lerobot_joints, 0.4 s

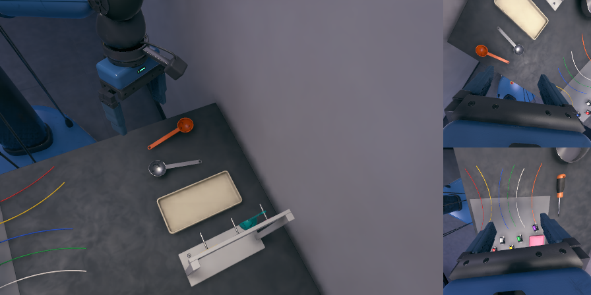R joints -33 20 98 5 -108 110, 484 71 245, 9 16 -98, 96 25 13, 94. L joints 51 -13 124 11 -102 166, 302 421 179, 24 0 -97, 53 -84 13, 94. Torso joints 815. Base. Camera 618 393 682, -36 27 -89, 34 93 15
{"right_j1.pos": -33.2, "right_j2.pos": 20.1, "right_j3.pos": 97.8, "right_j4.pos": 5.2, "right_j5.pos": -108.4, "right_j6.pos": 109.9, "right_grip.pos": 100, "left_j1.pos": 50.7, "left_j2.pos": -12.8, "left_j3.pos": 124.1, "left_j4.pos": 10.9, "left_j5.pos": -102.4, "left_j6.pos": 165.7, "left_grip.pos": 100, "t1.pos": 815.3, "forward.pos": 0.0, "left.pos": 0.0, "turn_left.pos": 0.0}

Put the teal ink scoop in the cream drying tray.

{"right_j1.pos": -33.2, "right_j2.pos": 20.3, "right_j3.pos": 97.5, "right_j4.pos": 5.2, "right_j5.pos": -108.3, "right_j6.pos": 109.9, "right_grip.pos": 100, "left_j1.pos": 51.3, "left_j2.pos": -10.3, "left_j3.pos": 121.4, "left_j4.pos": 12.3, "left_j5.pos": -100.6, "left_j6.pos": 163.7, "left_grip.pos": 57, "t1.pos": 815.3, "forward.pos": -0.2, "left.pos": 0.0, "turn_left.pos": 0.0}
